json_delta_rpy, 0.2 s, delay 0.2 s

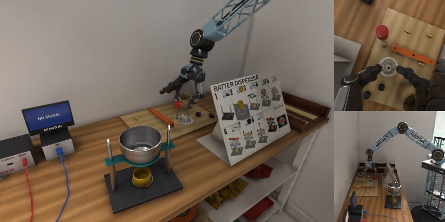R 692 -416 117, 13 29 -95, 95 -30 4, 36, tips 0 -32 176, 30 121 161, 0 28 178, -30 125 157. Camera 465 406 520, 32 -82 -47, -93 -37 2

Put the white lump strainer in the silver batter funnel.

{"arm": {"position": {"x": 0.3, "y": -2.5, "z": -0.6}}}
